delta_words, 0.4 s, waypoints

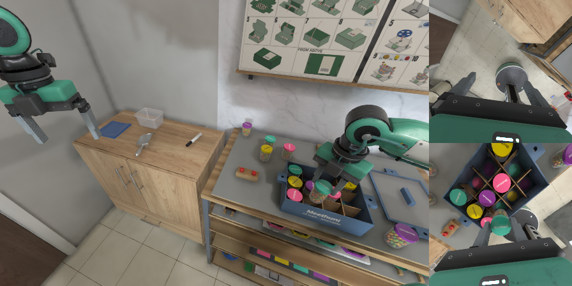R 325 411 306, 0 100 0, 59 0 -81, 45. L -342 240 319, 0 100 0, 99 0 13, 110. Base. Camera 573, 0 64 77, 100 0 0

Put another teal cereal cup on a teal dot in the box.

R right 5 down 15 tipaway 1 cw 1 close 3 L near 1 tipaway 0 B500500500
